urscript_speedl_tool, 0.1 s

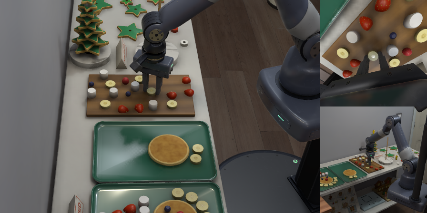R 31 1054 1230, 1 100 0, -94 1 33, 28. Base. Camera 1081, 4 68 74, 100 -5 0

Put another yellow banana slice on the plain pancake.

speedl(in_tool([-0.001, -0.004, -0.088, 0.00, 0.00, 0.00]), a=5)
rq_move(190)
set_base([0.000, 0.000, 0.00])
